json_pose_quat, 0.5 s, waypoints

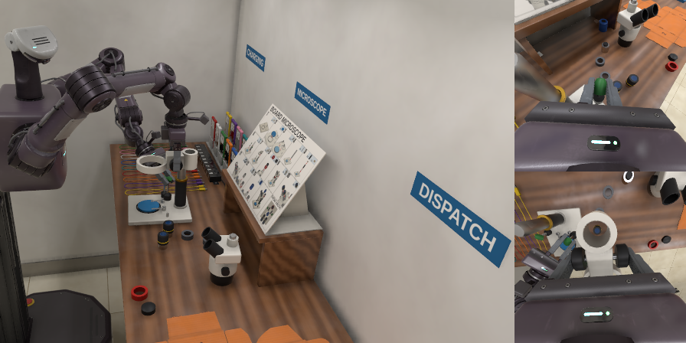R 474 -157 309, 0 1 -100, -5 -100 -1, 92. L 472 -52 176, 52 -63 -58, -77 -63 -1, 20. Base. Camera 257 -1435 942, 33 83 -45, 94 -31 11
{"right": {"position": [0.474, -0.157, 0.309], "rotation": [0.004, -1.000, 0.025, 0.003], "gripper": 0.092}, "left": {"position": [0.472, -0.052, 0.176], "rotation": [0.195, 0.801, -0.382, 0.417], "gripper": 0.020}, "base": [0.000, 0.000, 0.000]}

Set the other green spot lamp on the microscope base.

{"right": {"position": [0.474, -0.156, 0.311], "gripper": 0.075}, "left": {"position": [0.472, -0.050, 0.135], "rotation": [0.200, 0.799, -0.384, 0.418], "gripper": 0.008}}
